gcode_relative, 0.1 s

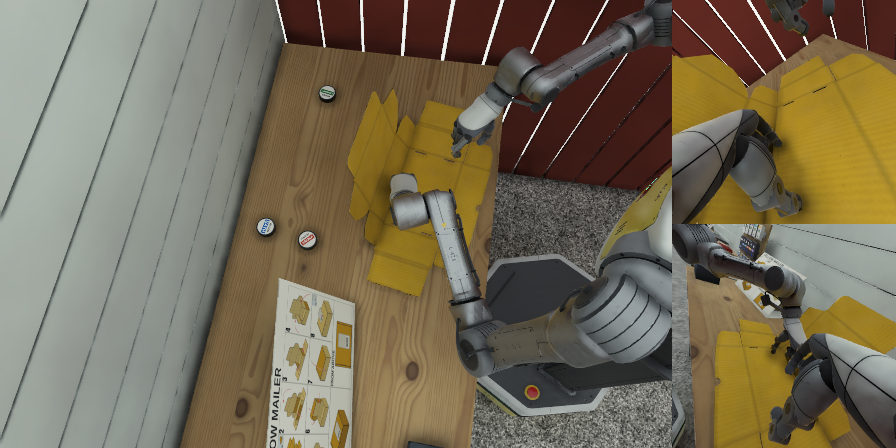R 481 -67 127, -9 17 -98, 32 94 14, 34, tips 14 16 126, 16 86 127, 6 47 80, -11 44 72. L 542 103 17, 1 1 -100, -68 73 0, 52, tips 11 -5 134, 13 -100 135, 7 -47 79, -11 -43 70. Base. Camera 260 577 1388, 27 -21 -94, -76 -65 -7

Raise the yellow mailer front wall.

T1 G91 G1 X-0.6 Y0.1 Z-0.6
T2 G91 G1 X0.0 Y0.0 Z0.0 A0.0 B0.0 C0.0 S54.7
